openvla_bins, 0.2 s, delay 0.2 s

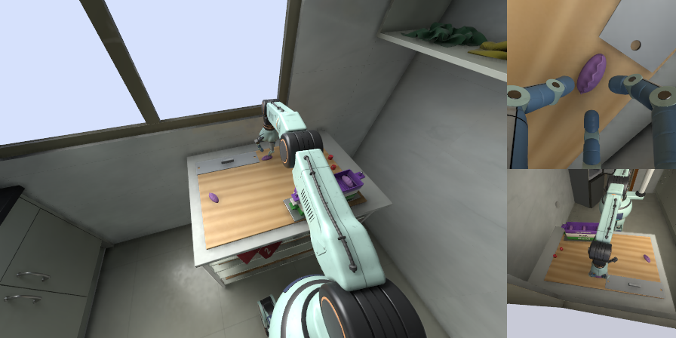R 78 -102 957, 0 67 75, -30 -71 64, 42, tips 0 -29 146, 25 15 146, -25 15 146. Base. Camera 1552, 0 -65 -76

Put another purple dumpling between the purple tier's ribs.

128 133 135 128 127 127 76 128 128 128 128 128 128 128 128 128 128 128 128
